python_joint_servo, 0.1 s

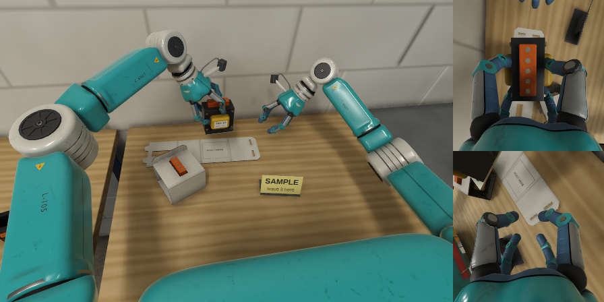R joints 67 29 -23 65 -97 96 -52, 584 -115 978, -1 61 -79, 0 -79 -61, 46, tips 0 -30 123, 30 0 123, 0 30 123, -29 0 123. L joints 96 37 -68 61 -66 78 -86, 585 60 1044, 3 -49 -87, -64 -68 35, 59, tips 0 36 122, 37 0 123, 0 -37 123, -36 0 123. Torso joints 394. Camera 41 125 1461, 67 -14 -73, -16 -99 4
right.servo_j([1.178, 0.499, -0.403, 1.143, -1.702, 1.670, -0.909])
right.gripper.move(0.046)
right.move_thumb(0.000, -0.030, 0.123)
right.move_index(0.030, 0.000, 0.123)
right.move_middle(0.000, 0.030, 0.123)
right.move_ring(-0.029, 0.000, 0.123)
left.servo_j([1.668, 0.650, -1.188, 1.071, -1.159, 1.358, -1.493])
left.gripper.move(0.059)
left.move_thumb(0.000, 0.036, 0.122)
left.move_index(0.037, 0.000, 0.123)
left.move_middle(0.000, -0.037, 0.123)
left.move_ring(-0.036, 0.000, 0.123)
torso.move(0.394)

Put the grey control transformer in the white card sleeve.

right.servo_j([1.175, 0.500, -0.403, 1.147, -1.701, 1.670, -0.907])
left.servo_j([1.634, 0.567, -1.169, 0.902, -1.150, 1.409, -1.725])
left.gripper.move(0.044)
left.move_thumb(0.000, 0.014, 0.114)
left.move_index(-0.002, 0.002, 0.104)
left.move_middle(0.000, 0.001, 0.105)
left.move_ring(0.002, 0.002, 0.104)
